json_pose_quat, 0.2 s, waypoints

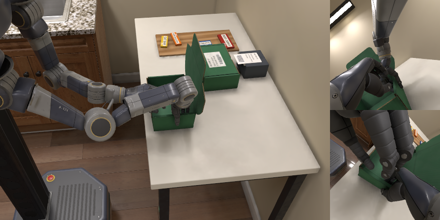R 607 -81 44, 1 -23 -97, 1 97 -23, 4, tips 16 44 122, 20 63 123, 4 64 122, -12 63 121, -27 66 109. L 538 -72 123, 73 -10 -68, -67 10 -73, 24, tips 15 -27 124, 21 -66 125, 4 -66 125, -12 -67 121, -27 -68 109. Base. Camera 456 -930 973, 9 70 -71, 99 -12 0
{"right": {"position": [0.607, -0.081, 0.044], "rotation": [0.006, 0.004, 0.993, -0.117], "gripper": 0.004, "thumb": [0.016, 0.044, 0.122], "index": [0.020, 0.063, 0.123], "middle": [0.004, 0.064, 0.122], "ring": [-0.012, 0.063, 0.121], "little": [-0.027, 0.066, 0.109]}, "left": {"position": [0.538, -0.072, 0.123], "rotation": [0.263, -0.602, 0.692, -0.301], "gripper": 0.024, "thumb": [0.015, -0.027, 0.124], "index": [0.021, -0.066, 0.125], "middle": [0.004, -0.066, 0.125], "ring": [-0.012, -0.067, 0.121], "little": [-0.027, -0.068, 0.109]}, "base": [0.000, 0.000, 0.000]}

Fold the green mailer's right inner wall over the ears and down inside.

{"right": {"position": [0.607, -0.081, 0.032], "rotation": [0.002, 0.005, 0.993, -0.121], "gripper": 0.000, "thumb": [0.018, 0.059, 0.115], "index": [0.020, 0.059, 0.122], "middle": [0.004, 0.065, 0.123], "ring": [-0.012, 0.062, 0.120]}, "left": {"position": [0.538, -0.072, 0.108], "rotation": [0.261, -0.602, 0.692, -0.300], "thumb": [0.015, -0.026, 0.124]}}
